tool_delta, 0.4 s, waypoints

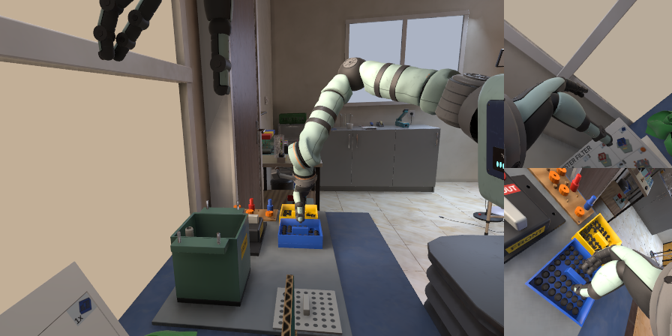R 127 339 833, -4 96 -27, 15 28 95, 30, tips 12 18 104, 20 60 105, 5 61 105. L -71 -31 275, -34 94 5, 93 34 -14, 81, tips 13 10 103, 18 -89 104, 3 -90 105. Base. Camera 413, -1 22 98, 100 4 0

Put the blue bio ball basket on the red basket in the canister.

R501509531500500500501t500500500i500500500m500500500 L500500500 B500500500
